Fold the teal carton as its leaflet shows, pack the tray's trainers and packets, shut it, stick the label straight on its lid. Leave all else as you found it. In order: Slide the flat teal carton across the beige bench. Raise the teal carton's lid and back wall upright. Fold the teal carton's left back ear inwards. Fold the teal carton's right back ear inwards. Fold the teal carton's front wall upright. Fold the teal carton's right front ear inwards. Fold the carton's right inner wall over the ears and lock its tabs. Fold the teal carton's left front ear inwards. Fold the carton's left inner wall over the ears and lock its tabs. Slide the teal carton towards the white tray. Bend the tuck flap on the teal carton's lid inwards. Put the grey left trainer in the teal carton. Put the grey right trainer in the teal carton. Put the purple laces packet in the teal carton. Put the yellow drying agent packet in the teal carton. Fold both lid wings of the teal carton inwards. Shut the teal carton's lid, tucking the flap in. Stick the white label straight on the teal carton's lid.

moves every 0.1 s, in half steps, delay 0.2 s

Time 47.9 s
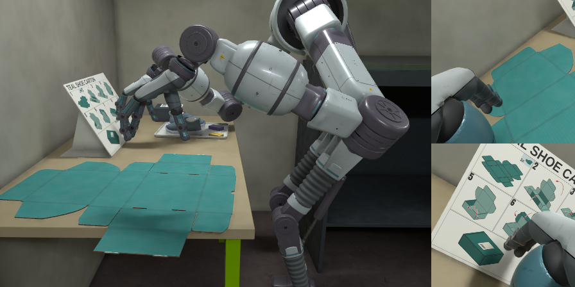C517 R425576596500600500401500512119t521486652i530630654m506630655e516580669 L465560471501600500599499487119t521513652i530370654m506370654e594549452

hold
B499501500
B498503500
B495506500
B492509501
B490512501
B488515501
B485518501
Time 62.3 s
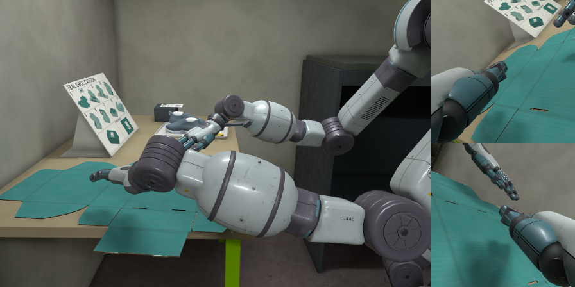C517 R484601519476594477430467437034t572628592i537674624m506690626e617591582 L450602443479596521567529432034t572372591i538325622m506311626e584584400

L502502501502502501500
R500504503
hold
Re502512481
R500500500e504526455
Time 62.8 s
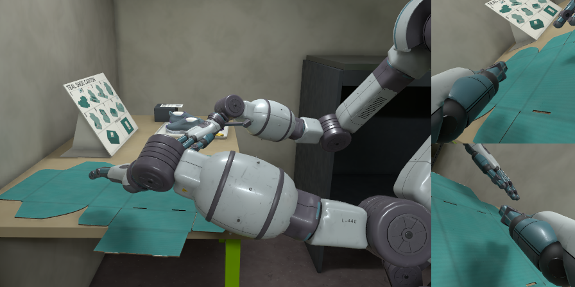C517 R483600519475594477431466436034t572628592i537674624m506690626e616589586 L449600443478595522566531432034t572372591i538325622m506311626e583583396

Re506532439
Re504532435
Re502530434
Re501528433
Re499522434
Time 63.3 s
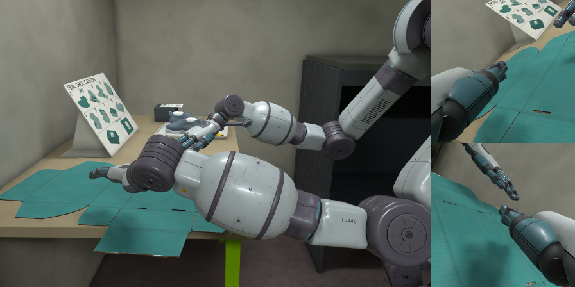C517 R483600519475594477431466437034t572628592i537674624m506690626e617596572 L449600443478595522566531432034t572372591i538325622m506311626e583583396

hold
Re499504482
hold
hold
hold
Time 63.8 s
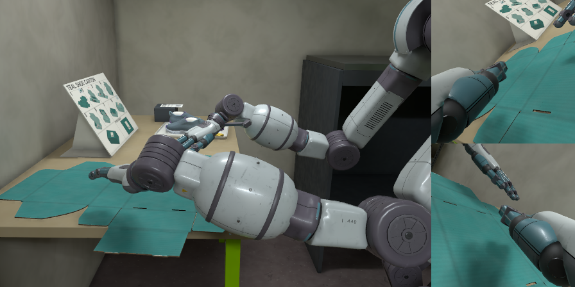C517 R483600519475594477431466437034t572628592i537674624m506690626e617599563 L449600443478595522566531432034t572372591i538325622m506311626e583583396

hold
R507544500 L504546501
R513586502498500499500 L508588503
R515596504 L508598503i500497496
R508566503 L502566504502500501500
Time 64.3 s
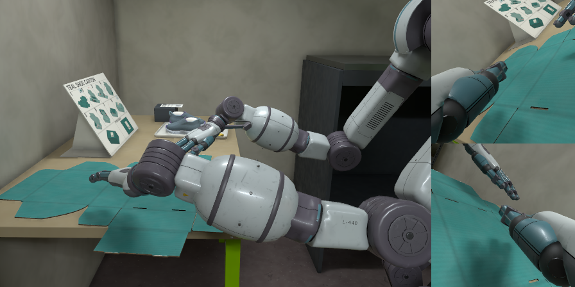C517 R485609519475594477431466437034t572628592i537674624m506690626e621601562 L450609443479595522567530432034t572372591i538325622m506311626e586585396

R504548501 L502548501
R503540500e511508488 L503540500
R504530501 L503528500
R510528503i500502496m500499501 L509526502i500499498
R521524506i500497503m500498501 L521522506i500499498
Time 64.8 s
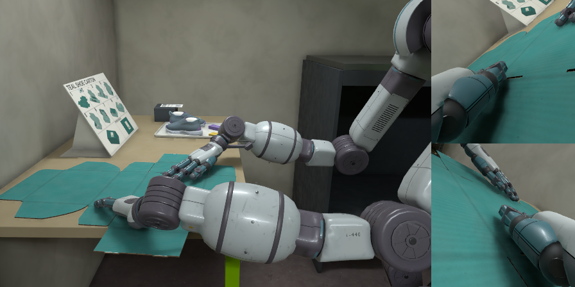C517 R486621520474593476431464437036t572628592i537677621m506691625e625603561 L451621444478595523566532432035t572372591i537323621m506310625e588588398

R530518510502498497500i501499499 L533516510497498498500i501500499
R544514515i501496504 L549514512i501505504
R554512518505496496500i502497502m501497504 L558512516i502501500m501504505
R560510520i502497502m501497504 L565512517495500496500i502505504
R562510521504496495500m501496505 L567512518i503501499m502504505
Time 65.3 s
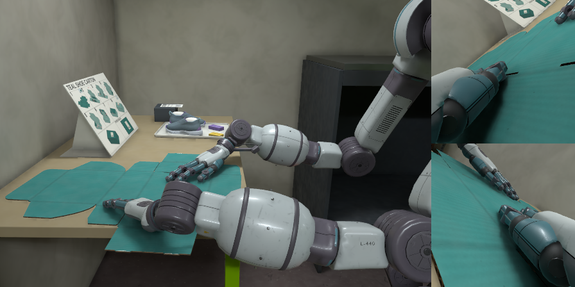C517 R494622522473593475431463437039t572628592i536680615m505694620e633605564 L459622446476594524567534434036t572372591i536322619m505308623e597594397

R562508521504494495500i502497502m501495507e550506520 L567512518495500496500i502505504m502505505
R559508522i502496504m502494507 L568514519i503501498m502505505
R560508520502496497500i502496505m502493509 L568514519495500494500i503504502m501505505e553524500
R560508520502496497500i501496506m502491510 L568512519495500494500i503501498m502505506
R562508521i501495506 L567510521i503498495m502505506
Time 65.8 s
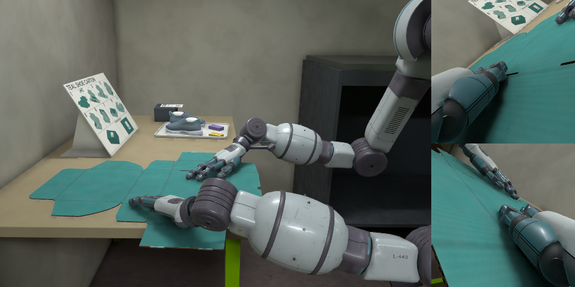C517 R509622528474593475433464436038t572628592i538680614m506694620e647607568 L476623450475594524569534436037t572372591i538322618m506308623e613601395

R562508521504496495500i501495506m501490511 L567510518494500495500i502496493m502505507
R563510520504496495500i501495506 L567510518i501500500m502507508
R560510520504494495500i500495507m501491510 L566508519i499498500m502509510
R557510518m501491511e547494518 L561508519496500495500i498503507m502510511
R552512517i500494507m501491511e542494514 L556510515i498503506m503510511
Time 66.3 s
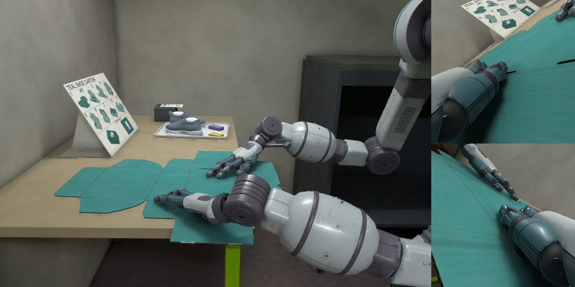C517 R524622533474593474434463434037t572628592i538678617m506692623e661607574 L493623455475594522569534437038t572372591i540320614m505307622e627606395

R546512515i500494507m502489512e536494515 L550512513496500495500m503510511
R538512513505496494500i500494507e528494516 L542512511i499502503m503510512
R523512510 L524512508i498503503m504511512
Rm502489511 Lm504511512
Ri500495506m502489511 L502512501i498503503
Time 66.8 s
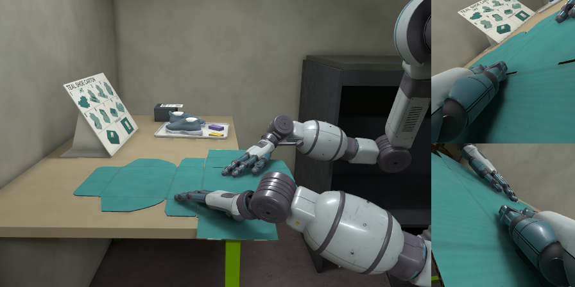C517 R533622536474593473436462433036t572628592i538677619m506690625e671606576 L504623458474594523570535438037t572372591i538321618m506308624e638608395

R503514500 Lm504511512
R503510500 L502508501i498503504
R496490499m502489512 L497488498m504512512e482498504
R492468497 L489468492
R509462494506498495500i500496504 L465466476496508495500i499501501m503510510
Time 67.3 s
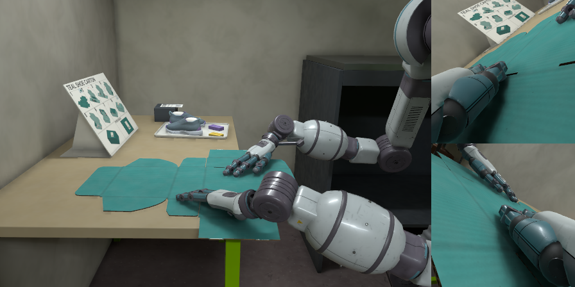C517 R533621536475593473435463433033t572628592i538675622m507688627e670606577 L503621458474594523570534438034t572372591i537324620m507311627e637608396

R533470493508498493500i500502497m500493507 L443476457500514497500i501499498m500506506
R558484493508500493500i500505495m499505495 L422490441503520500500i501498498m498495495
R568490493505500494500i500505495m499508492e552494507 L411498435503524502500m497491491e407456460
R575496494505500494500m499508492e560492503 L408504433503526502500m497491490e403452472
R575498494505498494500i500502497m499506494e561490506 L408506433503526502500e402450481
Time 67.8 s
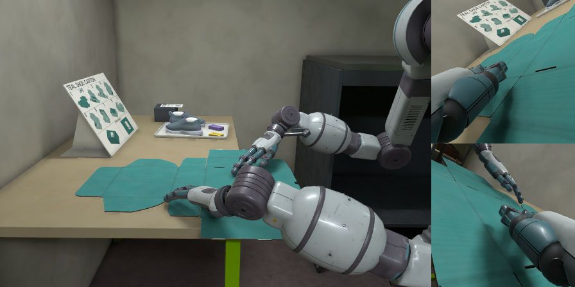C517 R543614535479595478434469431032t572628592i538677620m507684632e676604580 L488617447478594526561534428033t572372591i537323620m508316631e619601387

R575496497505498494500i500502497e562486507 L408504433503524502500e397444490
R575496497505500494500i500502497 L408506433502524501500m500499499
R575496494506500495500i500502498m500500499 L407506435502524501500
R570500493505500494500i500503496 L411508438502524501500
R548512496504500495500i500503496 L434512458503520502500
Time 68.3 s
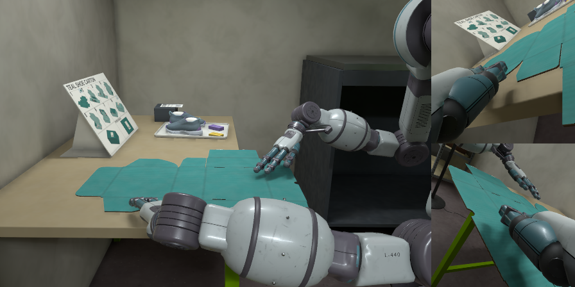C517 R563613534483597483433476430034t572628592i538675622m506690626e693600582 L464618429483593533542537417035t572372591i537323620m506311625e591585385

R526526499e526496492 L460518483503514502500
R507536500i500502498e511502488 L482526501502510501500
R500538500500500497500i500503496e506504489 L488524513502508501500
R496532499i500500499e500502493 L490518533502508501500
R497524500i500500499m500498502e498502496 L493514555500508500500
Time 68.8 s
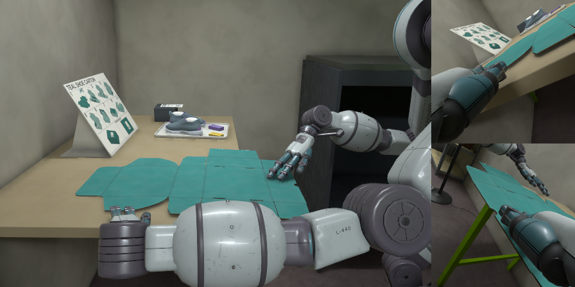C517 R570619534485598484433478429036t572628592i538677620m507691624e700599580 L454622425486591539530541414035t572372591i537323620m506311625e574572390

R497514500m500498502 L493508575500510500500
Rm500498503 L494504588500510500500
L493502595500510500500
Rm499498503 L493502595500510500500
Rm499498503 L493500595502510501500
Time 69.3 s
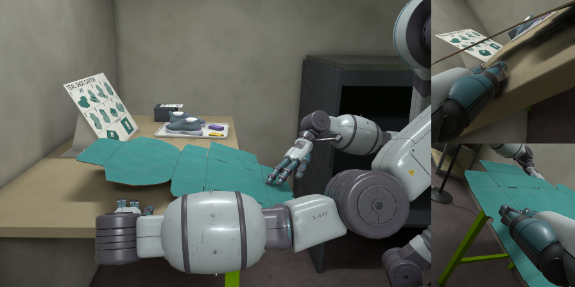C517 R569623534485598484433478429036t572628592i538677619m507691625e700599580 L452624444490591540522542412035t572372591i537323620m506311625e569570400

L493500595502510501500
Rm500497503 L495500594502510501500
Rm500496504 L494500588500510500500
L497502558
Rm500498501 L499500522500502500500
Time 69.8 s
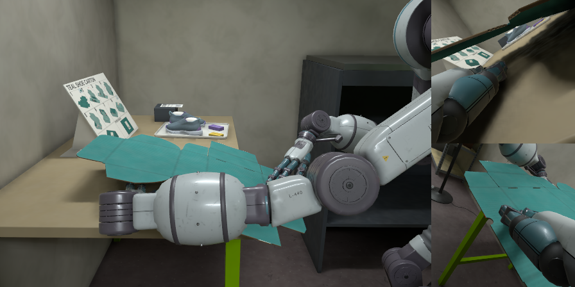C517 R569622534485598484433478429035t572628592i538677619m506690626e701599580 L451624466493590542515543411035t572372591i537323620m506311625e563567412

hold
hold
hold
R503474500500500500500m500499502 L500496510504500501500
R501446498499500502500 L498490519507500500500
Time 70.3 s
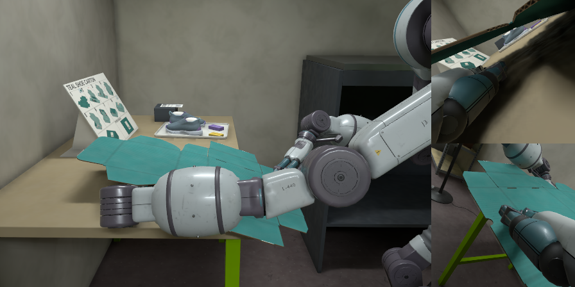C517 R569622534485598484433478429035t572628592i538677619m506689626e701599580 L450624471493591542513542410035t572372591i537323620m506311625e561565416

R488440499498500503500 L500488523507500500500
R468454499495500504500m500501499e460510503 L500488520506500502500
R435480496494500505500e435520493
R405502493494500505500e414526488
R390512492494500505500m500501499e402524486 L498502499
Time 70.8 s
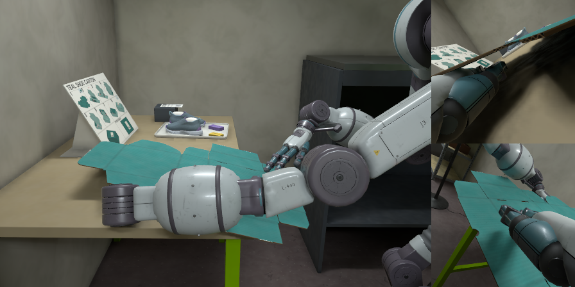C517 R563611533482596481433474430035t572628592i538677619m506689627e693601581 L450621476492588547513547413035t572372591i537323620m506311625e561565418

R392514494492500507500e406520485
R401514495494500508500e418516483
R416518495495500506500e433512482
R447522497e462508484
R477530498 L500500500
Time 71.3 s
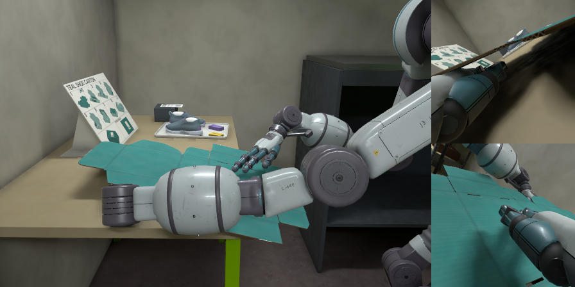C517 R536615531478594475435467431035t572628592i538677619m506690626e669605577 L450621476492588547513547413035t572372591i537323620m506311625e561565418

R496532499
R500534500
R502534501 L499496504503500500500
R503534500m500495505 L496490512504502501500
R503526500502500497500 L493474530510504500500
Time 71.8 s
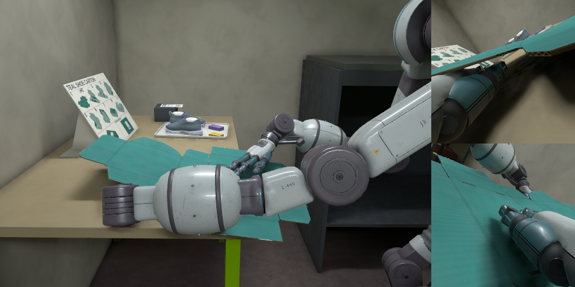C517 R533621531476593473436464432038t572628592i538679617m507694620e669606575 L450621476493588547513548413035t572372591i537323620m506311625e561565419

Rm500494508 L492458544514504501500
Rm500494508 L502448544514504501500
Rm500493509 L514446531509504502500
Ri500496506m500491511 L530442513504502501500t499499500
Rm499490513 L543442500500500497500t500499500
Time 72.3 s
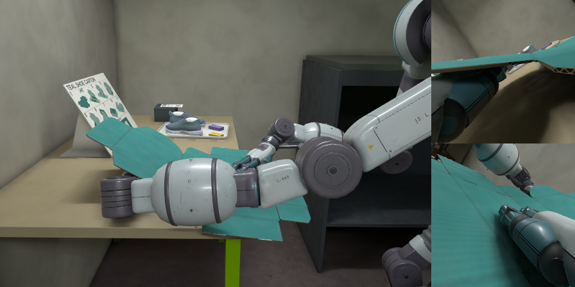C517 R533623530474592471437461433041t572628592i538681614m507697616e671607574 L451611485493582556509557418035t572373592i537323620m506311625e561564422

Ri500494508m499489514 L555446494496500492500t500499499e549556462
Ri500492509m499488515 L560452493493500490500t503500499e543544460
Rm500487516 L564462491491502486500e538534453
Rm500486516 L567466491489502484500t503500498e531524453
Ri501493507m500486515 L568474489488504483500t503500498e527516448
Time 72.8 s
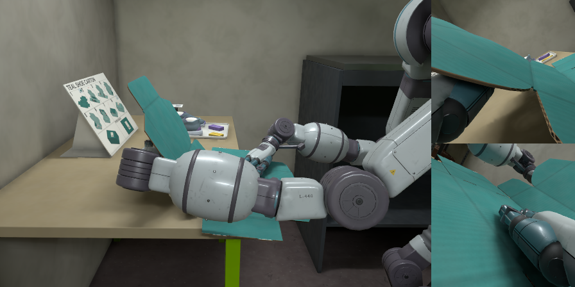C517 R533623530474592471437461433038t572628592i537679617m506693622e671607574 L465598484499586552513551415035t572372592i537323620m506311625e573578413

Ri501493508 L571476489486504482500e521508448
Rm500486514 L571484489486504479500e519506454
Rm500486514 L571488489484506478500t503501500e517506465
Rm500486514 L571496489481508478500
R503518502i500494507m500485514 L571502489481508478500t504502500
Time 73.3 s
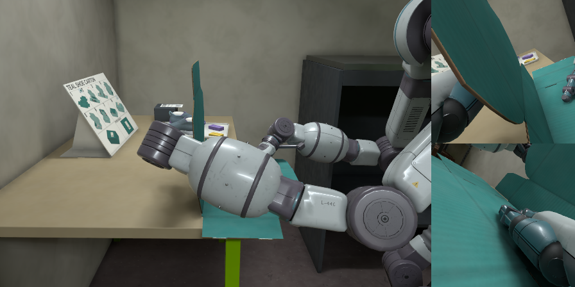C517 R533622530474592471437461433036t572628592i538678619m506691625e670607574 L484593481514591539518536409034t573372591i537323620m506311625e579581401

L567504488480508477500t504502500
Rm500485515 L564510488480508477500t502501500
Ri501494506 L555512487480510480500t501501501
Ri501495505 L551518489480512480500
Rm500485515 L547518491479512482500t500501501
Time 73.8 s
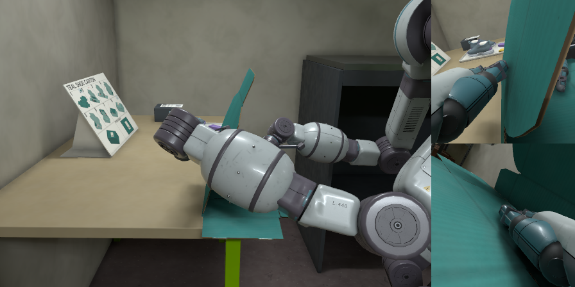C517 R533622530473592471437461433036t572628592i537677620m506690625e670607574 L501594477532592523518518403035t574372591i537323620m506311625e581581395

Ri501494506 L543520493479510482500t500500501
Rm500484515 L538516493480510487500
L529514494480510493500i500500499e489484484
L521516498485508496500t498499500i501500500e490480477
R505518504509500492500m500484515 L516516499i501502502e496486479
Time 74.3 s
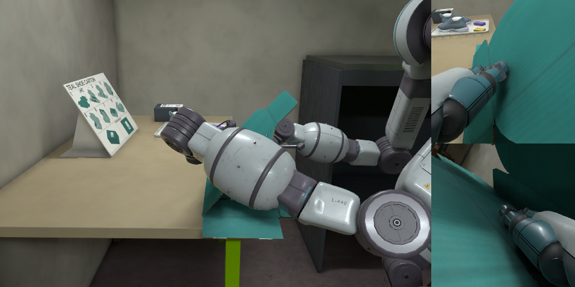C517 R533622530473592471437461433035t572628592i538677619m506690625e670607574 L514598473546589501509496401036t574373592i537321618m506311625e580579392

L517522500t499500500i502503504m500501502e505498486
Ri500495506m500485515 L516524502t501500500i502504505e508506493
Rm500485515 L513522502t499500500i502505506
Li503506507m501504505
L505514504491508498500i503507508
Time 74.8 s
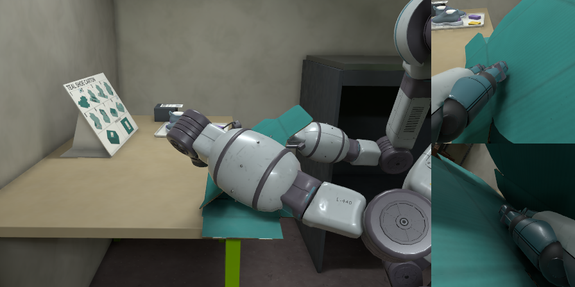C517 R533622530473592471437460433035t572628592i538677620m506690626e671607574 L517600473547588502511497401039t573372592i536319614m505307621e582579388

Ri500495505 Li503508509m501505506
Lm501506507
L508516506i503508509m501506508
Ri499496505 L510520510488512499500m501507508
Rm500485514 Li503508509m501506507
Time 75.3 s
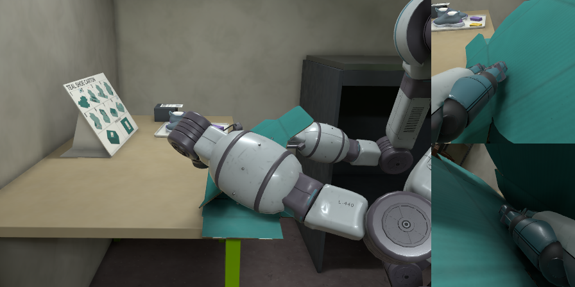C517 R533622530473592471437460433035t572628592i538677620m506689626e671607574 L517600473546588503511497401038t572372592i537320616m506308623e582579388

L508520509i503508509m501505506
Ri500496504 Li503508510m501507507
Ri500497503 Li503509510m501507507
Rm500486514 Li503509510m501507507
Lm501507508e495508534
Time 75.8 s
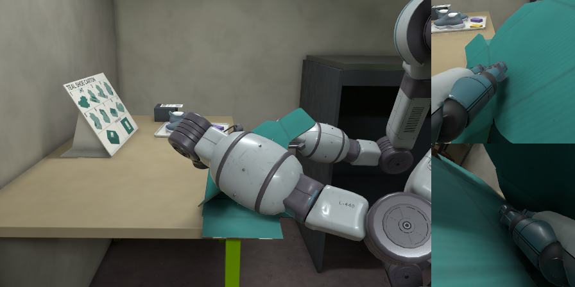C517 R533622530473592471437460433035t572628592i538677620m506689626e671607574 L517601474546589504511499401036t572372592i537321618m506310624e582579388

Li503509509m501507508e503524555
Le507532568
Le505528569
Rm500485514 Le507524570
Le506520572
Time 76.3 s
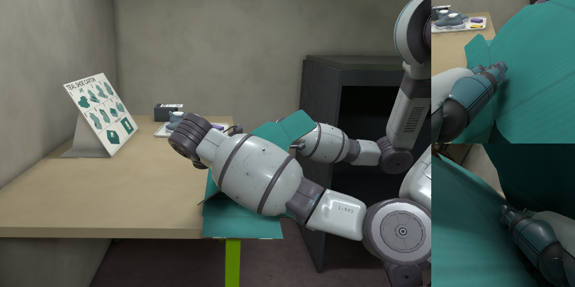C517 R533622530473592471437460433035t572628592i538677619m506690625e671607574 L517601474546589504511499401035t572372592i538323619m506310625e586587399

L510518503e503516565
Le497506540
hold
Ri499496504
L510518503487512498500
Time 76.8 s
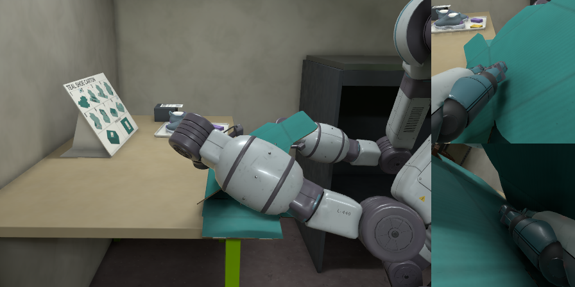C517 R533622530473592472437461433035t572628592i538677619m506690626e671607574 L517601474546589504511499401035t572372592i538323619m506310625e589591411

hold
Lm501507508
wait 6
Li502507508
hold
hold
hold
Li503507508m502508508
Rm500486515 L508518503
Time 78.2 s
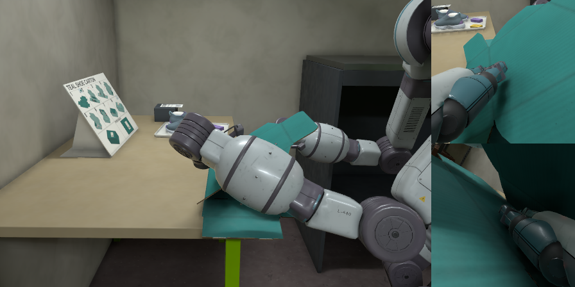C517 R533622530473592472437461433035t572628592i537677619m506689626e671607574 L517601474546589504511499401035t572372592i537323620m506310625e589591411

hold
Li502509509
Rm500487513 Li502510510
Li502509509
Li503507507m502507508
Li503506506
